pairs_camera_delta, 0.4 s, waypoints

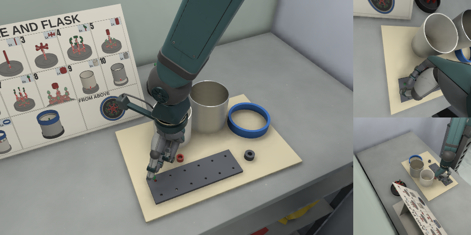R -39 120 633, -27 94 20, 37 -9 93, 7, tips 20 18 124, 20 39 114, 5 40 64. Base. Camera 573, -1 -70 -72

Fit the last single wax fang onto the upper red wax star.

position x=-2 y=+15 z=+17 rotation rx=-0.1 ry=-5.7 rz=-6.1 grip=-2 thumb thumb_x=+0 thumb_y=+2 thumb_z=+0 index index_x=+0 index_y=+0 index_z=+1 middle middle_x=+0 middle_y=+0 middle_z=+0 | base forward=+0 left=+0 turn_left=+0.0
